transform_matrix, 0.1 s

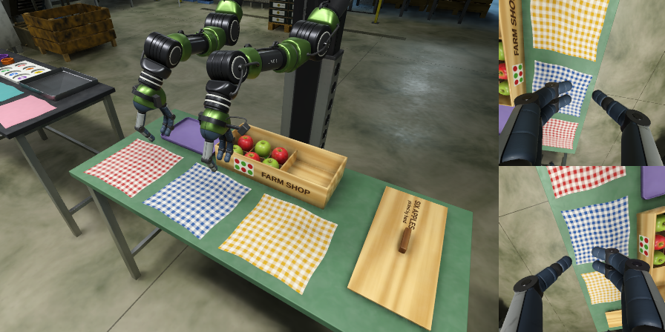R 794 -121 295, 0 0 -100, -98 18 0, 29, tips 0 -24 146, 12 23 147, -12 23 147. L 807 112 297, 0 0 -100, 99 11 0, 30, tips 0 24 146, 12 -23 147, -12 -23 147. Base. Camera 1267 494 772, -65 -41 -64, -53 85 0
right matrix: -0.176 -0.984 -0.004 0.794 -0.984 0.176 0.002 -0.121 -0.002 0.004 -1.000 0.295; gripper: 0.029; thumb: 0.000 -0.024 0.146; index: 0.012 0.023 0.147; middle: -0.012 0.023 0.147
left matrix: -0.108 0.994 0.001 0.807 0.994 0.108 0.001 0.112 0.001 0.001 -1.000 0.297; gripper: 0.030; thumb: 0.000 0.024 0.146; index: 0.012 -0.023 0.147; middle: -0.012 -0.023 0.147
base: 0.000 0.000 0.000

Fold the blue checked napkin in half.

right matrix: -0.176 -0.984 -0.004 0.794 -0.984 0.176 0.001 -0.121 0.000 0.004 -1.000 0.295; gripper: 0.030
left matrix: -0.108 0.994 0.002 0.807 0.994 0.108 0.000 0.112 -0.001 0.002 -1.000 0.297
base: 0.004 -0.009 0.000
